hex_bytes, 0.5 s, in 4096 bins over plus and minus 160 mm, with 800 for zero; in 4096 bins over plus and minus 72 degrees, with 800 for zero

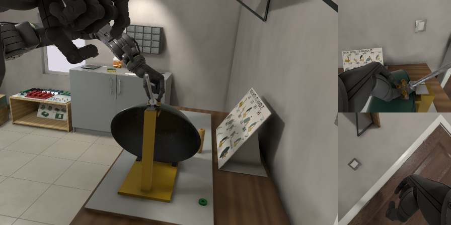R -61 29 265, 63 77 -10, 76 -64 -11, 11, tips 14 23 91, 14 56 92, 5 36 62, -8 34 55, -17 33 50. L -26 223 760, 13 85 -51, -97 0 -24, 2, tips 12 -29 104, 13 -50 106, 5 -37 62, -8 -34 55, -18 -33 49. Base. Camera 538, 3 33 94, 100 -8 0

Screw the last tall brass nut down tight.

800800800800800800DDB8008008008008008008008008008008008008008008007F47FB8186D97F89CDFFF8057DB7EA8098367E38008017E38008017E48098007F2800800800
